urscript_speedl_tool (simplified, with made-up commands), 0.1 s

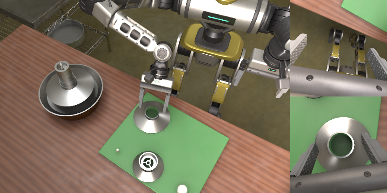R 28 808 475, -15 82 -55, -96 0 27, 79. L 326 607 423, 0 100 0, -94 0 35, 110. Base. Camera 1745, 0 84 54, 100 0 0

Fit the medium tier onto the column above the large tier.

right: speedl(in_tool([-0.020, -0.001, 0.030, 0.00, 0.00, 0.00]), a=5)
right: rq_move(71)
left: speedl(in_tool([0.000, 0.000, 0.000, 0.00, 0.00, 0.00]), a=5)
left: rq_move(0)
set_base([0.000, 0.000, 0.00])
